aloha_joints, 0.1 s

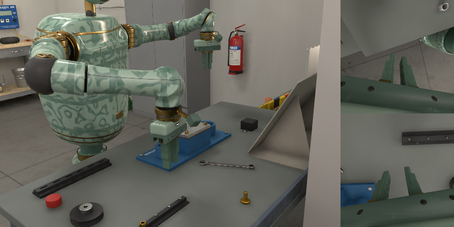R joints 94 60 -96 93 -122 97 13, 502 -364 93, 0 0 -100, -17 -99 0, 30. L joints 93 72 -73 114 140 -128 34, 418 361 212, 0 0 -100, -80 -59 0, 13. Torso joints 330. Base. Camera 799 -1126 491, -34 89 -31, 94 35 -4
[1.621, 1.250, -1.279, 1.982, 2.436, -2.229, 0.596, 0.12, 1.643, 1.039, -1.681, 1.619, -2.126, 1.701, 0.235, 0.28, 0.330, 0.000, 0.000, 0.000]

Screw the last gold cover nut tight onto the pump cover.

[1.622, 1.249, -1.280, 1.983, 2.437, -2.230, 0.598, 0.12, 1.647, 1.111, -1.717, 1.527, -2.083, 1.650, -0.187, 0.28, 0.330, 0.000, 0.000, 0.000]
